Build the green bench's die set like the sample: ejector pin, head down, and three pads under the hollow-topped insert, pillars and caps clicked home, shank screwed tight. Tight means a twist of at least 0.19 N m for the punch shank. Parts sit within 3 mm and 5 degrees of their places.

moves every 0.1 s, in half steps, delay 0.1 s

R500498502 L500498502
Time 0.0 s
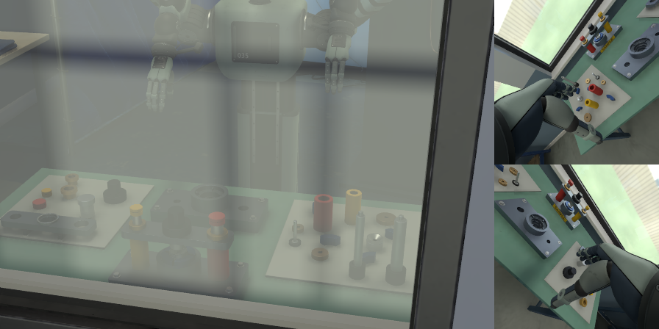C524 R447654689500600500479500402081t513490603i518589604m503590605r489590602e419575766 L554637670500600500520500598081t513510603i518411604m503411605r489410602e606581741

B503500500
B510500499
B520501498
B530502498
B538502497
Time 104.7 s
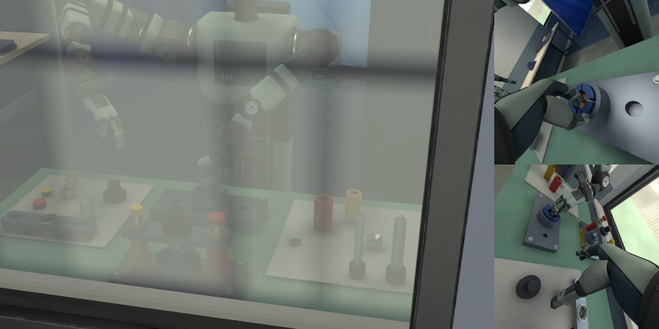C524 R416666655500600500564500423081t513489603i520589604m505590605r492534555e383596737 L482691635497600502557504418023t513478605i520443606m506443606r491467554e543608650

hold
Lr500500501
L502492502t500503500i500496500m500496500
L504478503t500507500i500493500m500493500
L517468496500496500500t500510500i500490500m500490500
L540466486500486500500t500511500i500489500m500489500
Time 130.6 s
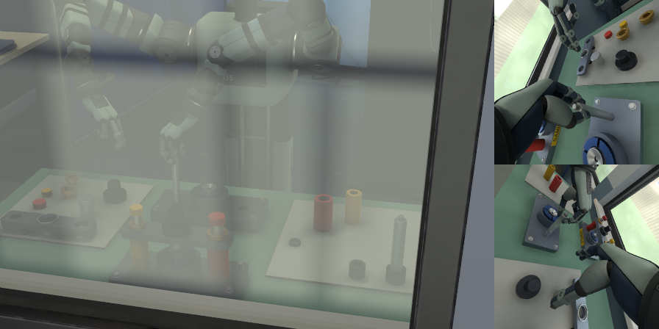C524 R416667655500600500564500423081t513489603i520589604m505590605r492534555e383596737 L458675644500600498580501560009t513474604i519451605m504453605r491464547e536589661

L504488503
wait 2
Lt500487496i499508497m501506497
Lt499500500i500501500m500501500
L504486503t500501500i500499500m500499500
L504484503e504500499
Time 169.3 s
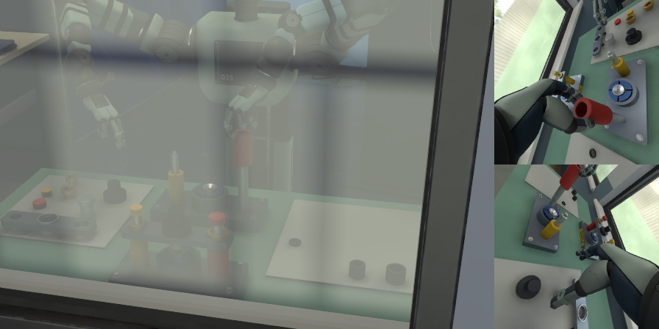C524 R416666655500600500564500423081t513489603i520589604m505590605r492534555e383596737 L499655635501600499580500560038t512489605i520438605m505438605r491464547e580583670

L502502502
hold
hold
hold
L502508502
L502520502
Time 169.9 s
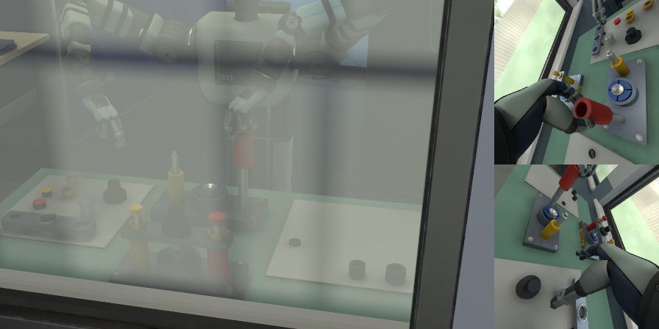C524 R416666655500600500564500423081t513489603i520589604m505590605r492534555e383596737 L498656635501600499580500560038t512489605i520438605m505438605r491464547e580583670

L502536500
L502550500
L502564502
L502574502
L502572502
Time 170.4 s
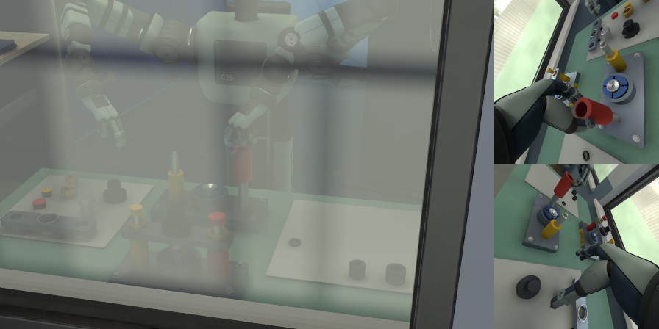C524 R416666655500600500564500423081t513489603i520589604m505590605r492534555e383596737 L498669635501600499580499560038t512489605i520438605m505438605r491464547e577589664

L504564503
L504550503
L502536502
L502522500e496520487
L502512500e499516492
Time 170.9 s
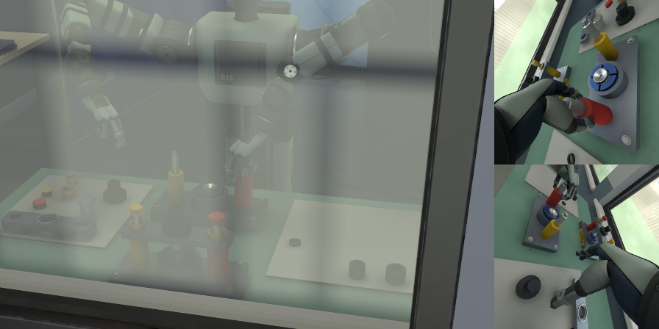C524 R416666655500600500564500423081t513489603i520589604m505590605r492534555e383596737 L499683635501600499580499560038t512489605i520438605m505438605r491464547e575595659

hold
L502500502
hold
hold
R493502493500504500500t500503501i500494501m500497500 Lt500494500i500502500m500503500
R484508486500508500500t500505501i500492501m500495500 Lt500501500i500501500m500501500
